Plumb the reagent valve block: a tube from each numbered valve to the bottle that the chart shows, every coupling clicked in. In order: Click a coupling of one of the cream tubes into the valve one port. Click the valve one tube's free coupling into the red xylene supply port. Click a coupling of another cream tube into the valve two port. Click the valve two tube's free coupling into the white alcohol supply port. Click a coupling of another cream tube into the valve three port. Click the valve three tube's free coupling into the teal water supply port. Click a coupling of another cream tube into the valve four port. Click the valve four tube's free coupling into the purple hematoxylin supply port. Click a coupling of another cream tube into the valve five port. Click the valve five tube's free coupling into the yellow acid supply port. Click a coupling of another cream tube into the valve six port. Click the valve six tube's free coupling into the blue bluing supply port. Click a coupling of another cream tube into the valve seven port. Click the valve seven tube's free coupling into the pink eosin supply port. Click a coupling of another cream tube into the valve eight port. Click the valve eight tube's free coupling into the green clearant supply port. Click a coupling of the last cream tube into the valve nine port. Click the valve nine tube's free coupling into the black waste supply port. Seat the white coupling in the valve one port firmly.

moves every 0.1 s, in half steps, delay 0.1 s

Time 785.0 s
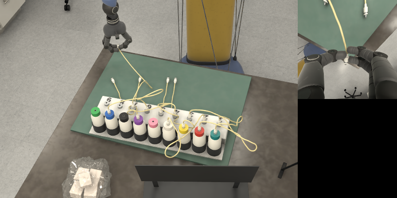C550 R429856630498600495402498481001t500487658i515507660m485513660e368744717

R528412453469506509500t500509495i500493496m500491496
R533426440462508508500t500510494i500492495m500489495
R537440425459510505500t500512493i500491495m500488494e503492497
R541448414458510503500t500513492i500490494m500487493e505490487
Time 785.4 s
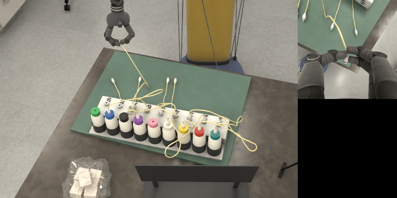C550 R434841619493596473401489487000t500487658i515506659m485513660e368741718

R545458408460508502500e509496474
R550466404459508500500e513502464
R549474402460508498500e514506461
R548478400462506497500e516510456
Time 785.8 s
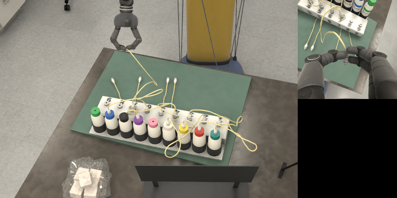C550 R444833597489584447401486498000t500487658i515506659m485512660e371738710

R548484400464506498500e519516448
R549488398464508498500e523520442
R549492396462508499500e526528439
R549494396462508499500e530528434
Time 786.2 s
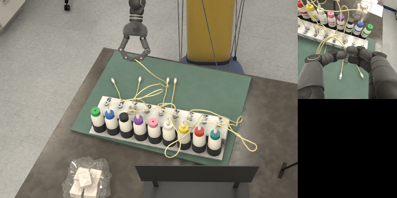C550 R455829570486565426401488508000t500488658i515506659m485512660e379739692

R547500399462508499500
R547504397463510501500
R545506398462510503500e546540425
R547510397460510504500e556532419
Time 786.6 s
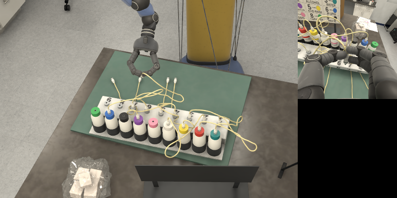C550 R464829549481547414402491517000t500488658i515506659m485512660e387744679

R541514404460512504500e570516415
R534516413463512505500e585498409
R530516419466512506500e602482403
R527516423468510507500e621478397
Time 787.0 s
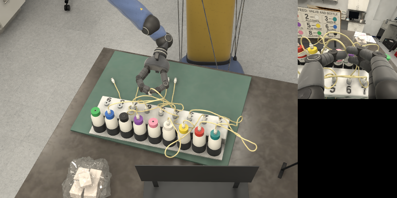C550 R472832528471523407404494528000t500488658i515506659m485512660e402749660

R523518422471510508500
R514518426479506507500
R505518432489504505500
R497514447495502502500
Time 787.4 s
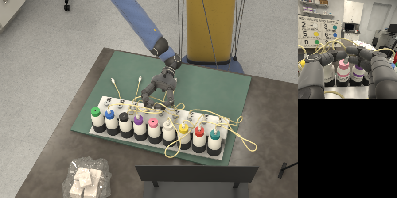C550 R475836508464504407407495536000t500488658i515506659m485512660e427748640

R492510462
R494504481
Rt500511493i500492495m500489494
Rt500508496i500495497m500491496
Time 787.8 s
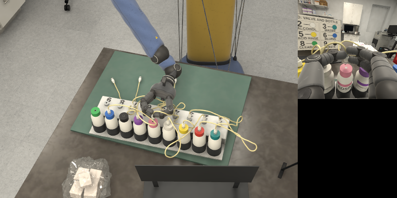C550 R474838503464503407407495536000t500488658i515506659m485512660e430750638

Rt500506497i500497498m500493497
hold
R502498504503500501500
R501500508507500506500
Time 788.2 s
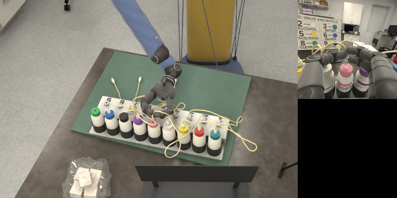C550 R474838503464504407407494536000t500487658i515506659m485513661e430751638

R500502509509500507500
R498504505
R500506500
R501508497
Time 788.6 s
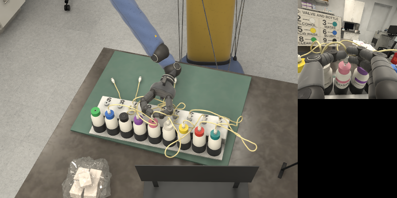C550 R474839504464507407407490535000t500487658i515506659m485513661e428751639

R500508496
R500508500
R501514502502500499500t500508496i500494497m500491496
R501520502506500499500t500509495i500493496m500490495
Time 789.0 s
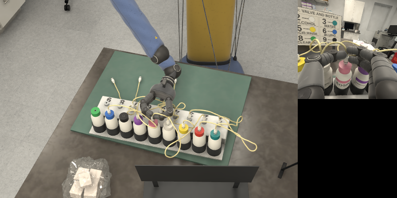C550 R473841503464507407407490535000t500487658i515506660m485513661e429753638

R500524500508500499500t500511493i500492495m500489494e487538506
R499526503t500512493i500491495m500488494
R499522503t500513492i500490494m500487493
R501520502
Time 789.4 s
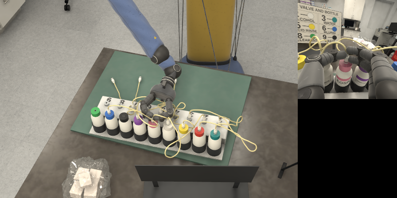C550 R473843503464511407407490535000t500487658i515506659m485513660e427757640

R501516502
R501506502499500503500
R500500504
hold
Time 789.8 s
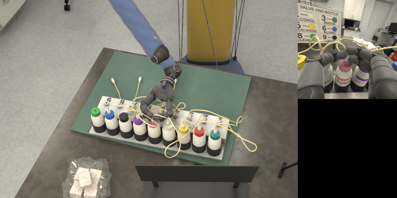C550 R473843503464511407407490535000t500487658i515506659m485513660e427757640

R501500502498500501500
hold
hold
Rt500512493i500492495m500488494
R501498502t500505496i500500498m500495496
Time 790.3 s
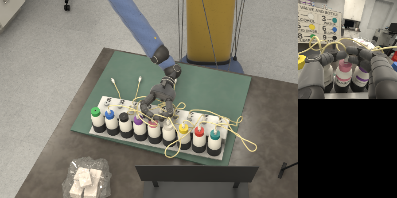C550 R473843503464510407407490535000t500487658i515506659m485513660e427756639

Rt500495500i500510500m500504499
Rt500490502i500515501m500509500
Rt500489502i500515501m500509500
R502498504t500490502
Rt500494500i500507501m500502500
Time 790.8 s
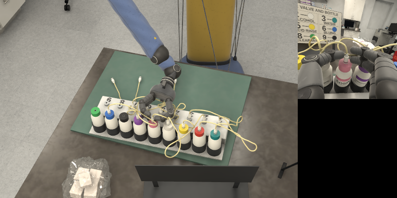C550 R473843503464510407407490535017t500479659i515518660m485520660e427756639

hold
R503496503t500499499
R504496505
hold
